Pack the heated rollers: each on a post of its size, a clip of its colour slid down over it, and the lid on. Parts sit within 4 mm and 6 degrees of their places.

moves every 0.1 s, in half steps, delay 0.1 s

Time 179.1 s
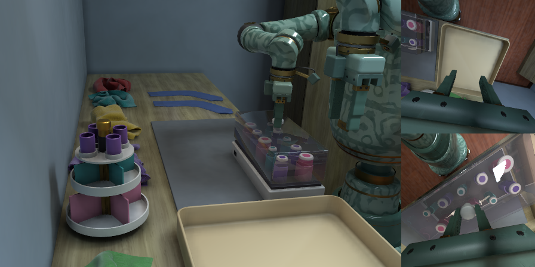C521 R560598517499600500489500401031e546545588 L571560422500600500522500402053e639530413

R502516500
R502512500
R502506502
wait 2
R500498500
hold
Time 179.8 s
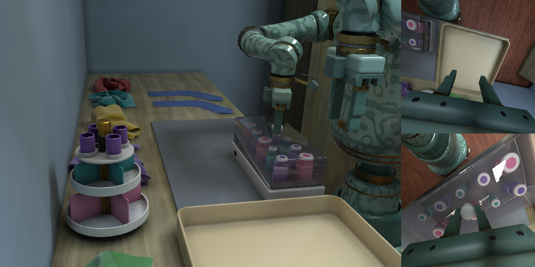C521 R560601517499600500489500401031e547547588 L571560422500600500522500402053e639530413

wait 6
R500500500500500500517
hold
hold
hold
R502492502
R503468504
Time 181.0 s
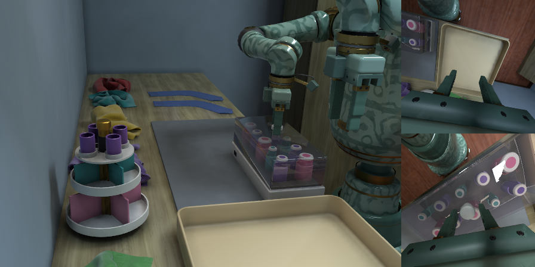C521 R560601517500600500489500401048e547547588 L571560422500600500522500402053e639530413

R501440508
R500422526
R499418551
R497426574
R494436584
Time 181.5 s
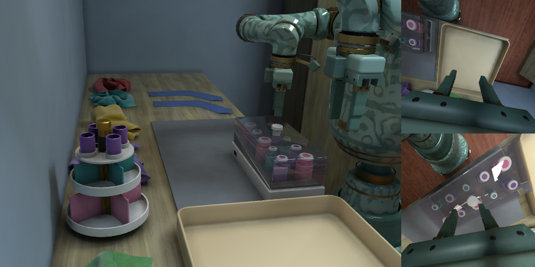C521 R560584524499600500489500401048e544532596 L571560422500600500522500402053e639530413

R496458582
R498478569
R499490541
hold
R500500502
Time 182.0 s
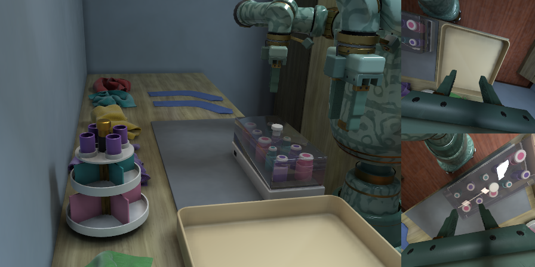C521 R559576540499600500489500401048e543527610 L571560423500600500522500402053e639530413

hold
hold
hold
R500500502
hold
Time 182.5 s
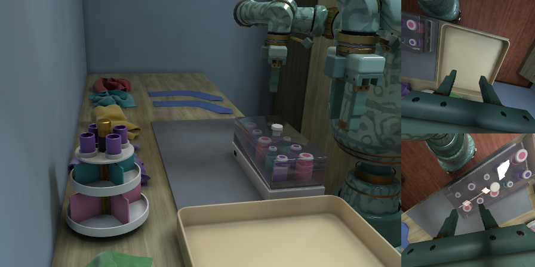C521 R559576540500600500489500401048e543527610 L571560422500600500522500402053e639530413

R500500502
hold
hold
hold
hold
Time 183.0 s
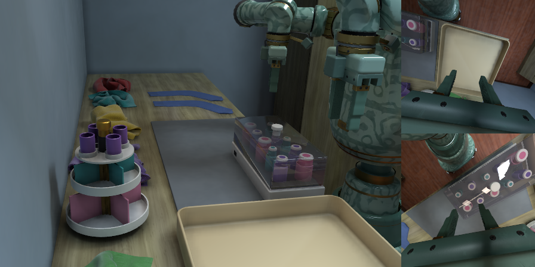C521 R559576540500600500489500401048e543527610 L571560422500600500522500402053e639530413

hold
hold
hold
hold
hold
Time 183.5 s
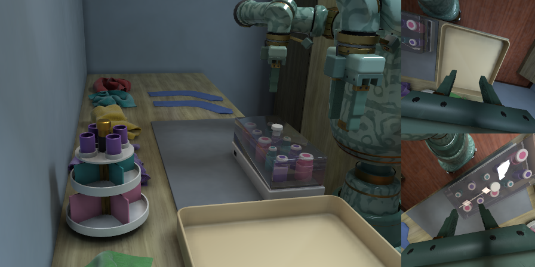C521 R559576540500600500489500401048e543527610 L571560422500600500522500402053e639530413

done
